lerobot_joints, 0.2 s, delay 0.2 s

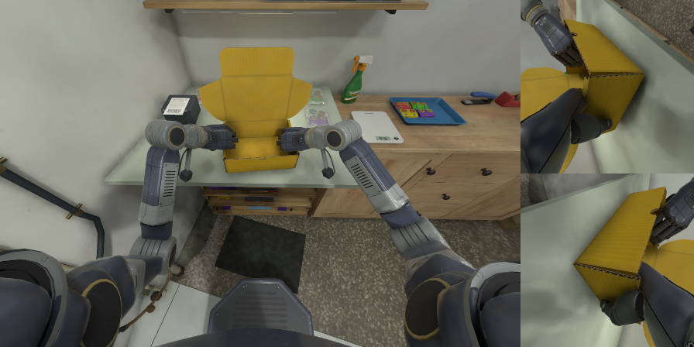R joints 38 49 -62 92 54 -62 -76, 600 -102 27, 72 -8 -69, -1 99 -13, 5, tips 14 44 122, 20 64 125, 5 64 124, -12 63 122, -28 64 109. L joints 22 33 -25 102 35 -83 -82, 574 152 51, 68 20 -70, -16 98 12, 6, tips 16 -57 121, 21 -79 125, 4 -78 125, -12 -77 121, -28 -88 110. Torso joints 503. Base. Camera 107 1 506, 60 1 -80, 2 -100 0
{"right_j1.pos": 37.9, "right_j2.pos": 49.4, "right_j3.pos": -61.7, "right_j4.pos": 91.6, "right_j5.pos": 54.3, "right_j6.pos": -61.9, "right_j7.pos": -75.7, "right_grip.pos": 5, "right_thumb_x.pos": 14.5, "right_thumb_y.pos": 44.4, "right_thumb_z.pos": 121.6, "right_index_x.pos": 19.8, "right_index_y.pos": 64.0, "right_index_z.pos": 124.5, "right_middle_x.pos": 5.1, "right_middle_y.pos": 64.0, "right_middle_z.pos": 123.7, "right_ring_x.pos": -11.9, "right_ring_y.pos": 63.2, "right_ring_z.pos": 121.9, "right_little_x.pos": -27.7, "right_little_y.pos": 63.7, "right_little_z.pos": 109.4, "left_j1.pos": 21.5, "left_j2.pos": 33.0, "left_j3.pos": -25.1, "left_j4.pos": 101.8, "left_j5.pos": 34.7, "left_j6.pos": -82.7, "left_j7.pos": -81.8, "left_grip.pos": 6, "left_thumb_x.pos": 16.2, "left_thumb_y.pos": -57.3, "left_thumb_z.pos": 121.0, "left_index_x.pos": 21.3, "left_index_y.pos": -79.0, "left_index_z.pos": 124.6, "left_middle_x.pos": 4.2, "left_middle_y.pos": -77.9, "left_middle_z.pos": 125.1, "left_ring_x.pos": -12.3, "left_ring_y.pos": -76.7, "left_ring_z.pos": 121.4, "left_little_x.pos": -27.6, "left_little_y.pos": -88.3, "left_little_z.pos": 109.5, "t1.pos": 502.6, "forward.pos": 0.0, "left.pos": 0.0, "turn_left.pos": 0.0}

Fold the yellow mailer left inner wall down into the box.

{"right_j1.pos": 38.4, "right_j2.pos": 48.6, "right_j3.pos": -62.2, "right_j4.pos": 91.4, "right_j5.pos": 52.8, "right_j6.pos": -61.0, "right_j7.pos": -76.1, "right_grip.pos": 0, "right_thumb_x.pos": 18.4, "right_thumb_y.pos": 68.6, "right_thumb_z.pos": 107.6, "right_index_x.pos": 19.8, "right_index_y.pos": 48.2, "right_index_z.pos": 118.5, "right_middle_x.pos": 4.4, "right_middle_y.pos": 56.1, "right_middle_z.pos": 121.0, "right_ring_x.pos": -11.9, "right_ring_y.pos": 57.6, "right_ring_z.pos": 119.7, "right_little_x.pos": -28.2, "right_little_y.pos": 62.9, "right_little_z.pos": 109.4, "left_j1.pos": 22.6, "left_j2.pos": 32.6, "left_j3.pos": -24.5, "left_j4.pos": 102.4, "left_j5.pos": 35.0, "left_j6.pos": -82.5, "left_j7.pos": -83.0, "left_grip.pos": 0, "left_thumb_x.pos": 15.3, "left_thumb_y.pos": -72.5, "left_thumb_z.pos": 112.7, "left_index_x.pos": 21.3, "left_index_y.pos": -65.0, "left_index_z.pos": 122.6, "left_middle_x.pos": 4.2, "left_middle_y.pos": -64.9, "left_middle_z.pos": 121.1, "left_ring_x.pos": -12.1, "left_ring_y.pos": -72.3, "left_ring_z.pos": 120.6, "left_little_x.pos": -27.6, "left_little_y.pos": -88.9, "left_little_z.pos": 109.5, "t1.pos": 502.4, "forward.pos": 0.0, "left.pos": 0.1, "turn_left.pos": 0.0}
